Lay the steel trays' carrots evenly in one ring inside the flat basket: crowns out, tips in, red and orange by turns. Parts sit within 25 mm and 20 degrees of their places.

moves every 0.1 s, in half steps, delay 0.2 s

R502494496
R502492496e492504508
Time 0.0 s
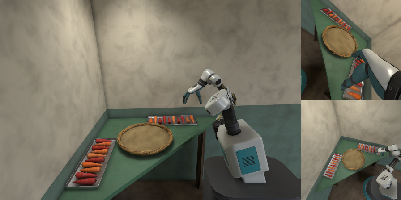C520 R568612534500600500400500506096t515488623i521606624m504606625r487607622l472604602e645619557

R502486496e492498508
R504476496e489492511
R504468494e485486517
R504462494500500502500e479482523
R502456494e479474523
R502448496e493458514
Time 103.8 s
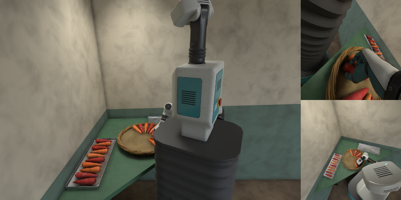C520 R509667497495600494439493421019t515523624i515571625m507543571r490541562l479539556e593617485

R498458500m500500502r500500502l500500502
R498450498
R498450498r500500501
R496458498
R496468498
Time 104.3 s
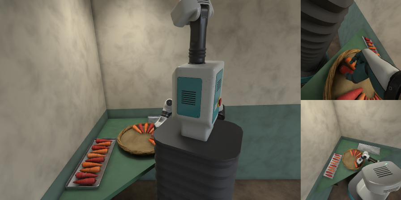C520 R509657497495600495439493421020t515522624i515571625m507543574r490541566l479539559e596612492

R496478498
R498488500
R498494500
hold
hold
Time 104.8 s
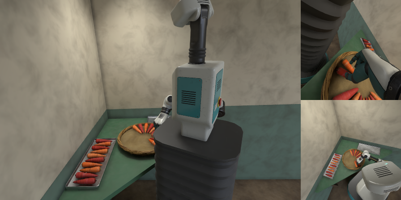C520 R509652497495600494439493421020t515522624i515571625m507543574r490540566l479539559e598609496

hold
B500501504
B501505515
B502511531
B503517547
B504521559
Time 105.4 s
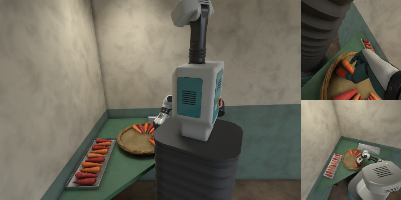C520 R506652495495600494442492419020t515522624i515571625m507543574r490540566l479539559e593609497

B504524566
B504525569
B504524568
B504522561
B503519552
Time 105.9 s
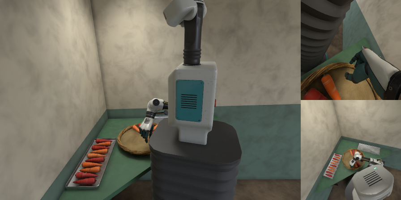C520 R481652475497600493462493408020t515522624i515571625m507543574r490540566l479539559e565609498

B502514539
B501508524
hold
hold
hold
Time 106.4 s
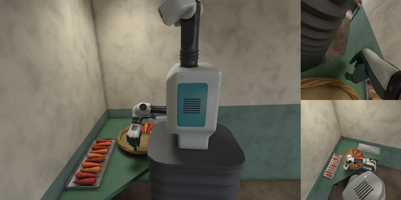C520 R468652460498600493476493403020t515522624i515571625m507543574r490540566l479539559e551608496

hold
hold
hold
hold
hold
